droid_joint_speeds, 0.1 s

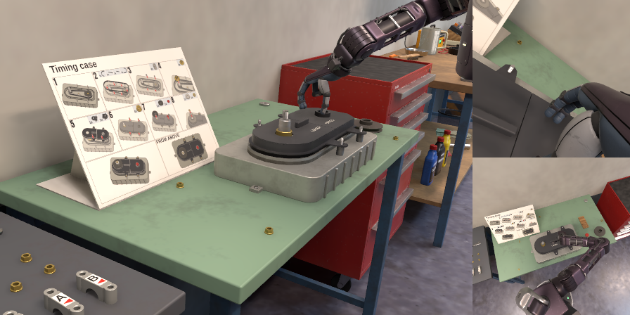R joints 37 84 -68 122 26 -61 90, 400 -367 143, 1 0 -100, 87 -49 1, 50, tips 13 8 104, 21 70 105, 5 72 106, -9 35 49, -18 33 45. Torso joints 821. Base. Camera 238 950 455, 25 -91 -33, -96 -28 7

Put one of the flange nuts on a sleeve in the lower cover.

[0.01, -0.32, 0.03, 0.05, -0.10, -0.36, 0.06, 0.37, 0.000, 0.000, 0.000, 0.000, 0.000, 0.000, 0.000, -0.009, -0.010, 0.000, 0.000, 0.000, -0.004, 0.000, 0.009, 0.000, 0.000, 0.000, 0.00]
